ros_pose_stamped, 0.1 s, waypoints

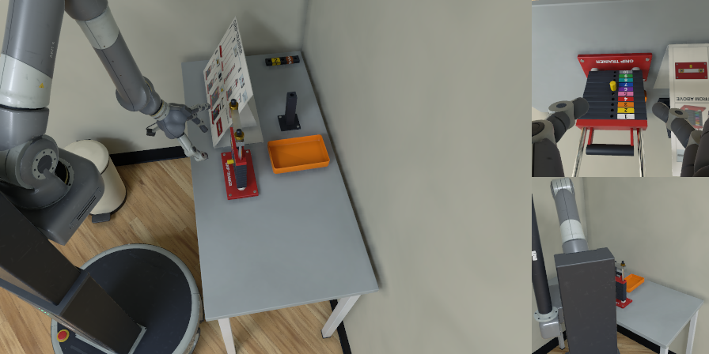R 473 -178 930, 27 -51 -82, 88 47 0, 87, tips 0 -56 175, 30 122 159, 0 55 178, -30 125 157. Base. Camera -208 -671 1981, 51 20 -84, 40 -92 3
pose: {position: {x: 0.4726, y: -0.1783, z: 0.9299}, orientation: {x: 0.489, y: 0.818, z: -0.154, w: 0.260}}
gripper: {position: 0.0872}
thumb: {thumb_x: 0.0000, thumb_y: -0.0557, thumb_z: 0.1754}
index: {index_x: 0.0303, index_y: 0.1221, index_z: 0.1593}
middle: {middle_x: 0.0000, middle_y: 0.0548, middle_z: 0.1776}
ring: {ring_x: -0.0303, ring_y: 0.1249, ring_z: 0.1566}
base: {forward: 0.0000, left: 0.0000, turn_left: 0.000}

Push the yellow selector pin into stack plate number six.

pose: {position: {x: 0.4829, y: -0.1520, z: 0.9899}, orientation: {x: 0.528, y: 0.794, z: -0.166, w: 0.251}}
gripper: {position: 0.0990}
thumb: {thumb_x: 0.0000, thumb_y: -0.0622, thumb_z: 0.1759}
index: {index_x: 0.0303, index_y: 0.1262, index_z: 0.1553}
middle: {middle_x: 0.0000, middle_y: 0.0603, middle_z: 0.1779}
ring: {ring_x: -0.0303, ring_y: 0.1255, ring_z: 0.1561}
